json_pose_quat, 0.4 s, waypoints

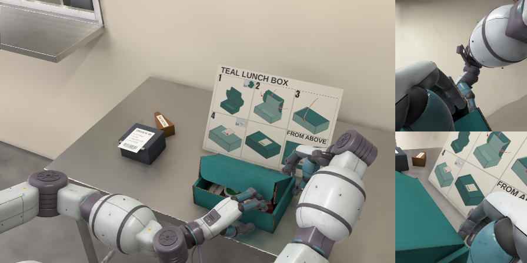R 840 -517 64, -23 34 -91, 84 55 -1, 47, tips 21 23 153, 30 89 154, 6 93 154. L 662 -451 74, 68 -51 -52, -43 30 -85, 50, tips 21 -22 153, 30 -93 155, 5 -94 154. Base. Camera -169 -669 1023, 73 33 -61, 38 -93 -5
{"right": {"position": [0.840, -0.517, 0.064], "rotation": [0.187, -0.466, -0.860, -0.097], "gripper": 0.047, "thumb": [0.021, 0.023, 0.153], "index": [0.030, 0.089, 0.154], "middle": [0.006, 0.093, 0.154]}, "left": {"position": [0.662, -0.451, 0.074], "rotation": [0.217, -0.396, 0.777, -0.438], "gripper": 0.050, "thumb": [0.021, -0.022, 0.153], "index": [0.030, -0.093, 0.155], "middle": [0.005, -0.094, 0.154]}, "base": [0.000, 0.000, 0.000]}

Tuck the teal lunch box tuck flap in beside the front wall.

{"right": {"position": [0.839, -0.516, 0.103], "rotation": [0.188, -0.464, -0.860, -0.095], "gripper": 0.048, "index": [0.030, 0.090, 0.154], "middle": [0.006, 0.092, 0.154]}, "left": {"position": [0.660, -0.451, 0.067], "rotation": [0.216, -0.396, 0.777, -0.439], "thumb": [0.023, -0.023, 0.154], "middle": [0.006, -0.094, 0.154]}}
